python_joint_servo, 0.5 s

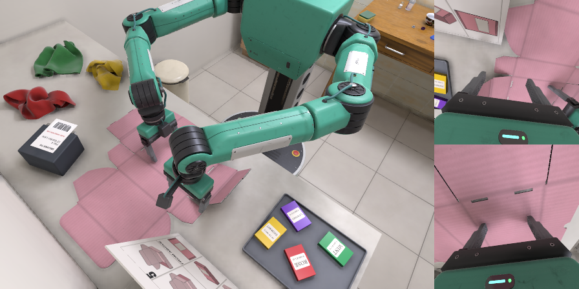R joints 80 24 -79 80 -92 83 -34, 672 -50 17, 1 25 -97, -100 2 0, 92. L joints 99 16 -100 49 -75 88 -147, 781 148 106, 0 -7 -100, 1 -100 7, 92. Torso joints 531. Base. Camera 1008 375 737, -51 -34 -79, -63 78 6
right.servo_j([1.396, 0.410, -1.376, 1.391, -1.612, 1.451, -0.602])
right.gripper.move(0.092)
left.servo_j([1.733, 0.284, -1.750, 0.860, -1.309, 1.534, -2.573])
left.gripper.move(0.092)
torso.move(0.531)
base.move(0.000, 0.000, 0.000)

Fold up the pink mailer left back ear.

right.servo_j([1.384, 0.410, -1.382, 1.391, -1.625, 1.435, -0.596])
left.servo_j([1.661, 0.278, -1.807, 0.874, -1.311, 1.427, -2.567])
torso.move(0.528)
base.move(0.000, 0.000, -0.001)
